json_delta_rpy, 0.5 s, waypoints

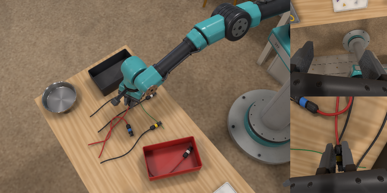R 893 -84 51, 23 16 -96, 70 -72 5, 16. L 573 463 318, 0 0 -100, 0 -100 0, 94. Camera 943 425 1084, -10 -44 -89, -95 31 -5

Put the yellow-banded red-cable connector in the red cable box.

{"right": {"position": {"x": -46.8, "y": -43.9, "z": 44.7}, "rotation": {"roll": -10.7, "pitch": 11.3, "yaw": -1.0}, "grip": 0.01}, "left": {"position": {"x": 0.3, "y": 0.1, "z": -0.3}}}
